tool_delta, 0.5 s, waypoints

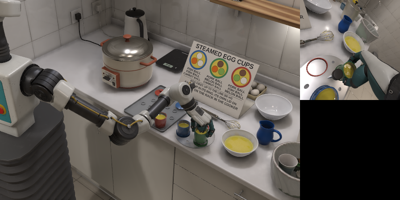R 234 1168 1362, 0 100 0, 90 1 -43, 51, tips 15 13 124, 24 79 126, 6 80 126, -10 43 56, -22 42 51. Base. Camera 1236, 0 59 81, 100 0 0

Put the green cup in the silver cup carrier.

R502501503500500500485t502524496i499489499m500486497r500500500l500500500 B500500500
